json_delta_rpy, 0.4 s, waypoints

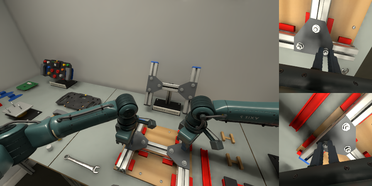R 344 -250 920, 0 1 -100, -49 87 1, 13. L 396 -27 920, 0 0 -100, -87 49 0, 13. Base. Camera 115 -16 1382, 79 -15 -59, -18 -98 0

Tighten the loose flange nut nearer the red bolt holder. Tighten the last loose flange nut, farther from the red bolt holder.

{"right": {"position": {"x": 1.6, "y": 1.8, "z": 0.0}, "rotation": {"roll": 0.0, "pitch": 0.0, "yaw": -0.8}, "grip": 0.00}, "left": {"position": {"x": -1.6, "y": -2.8, "z": -1.0}, "rotation": {"roll": 0.0, "pitch": -0.1, "yaw": -0.8}, "grip": 0.00}, "base": {"forward": 0.0, "left": -0.1, "turn_left": 0.0}}
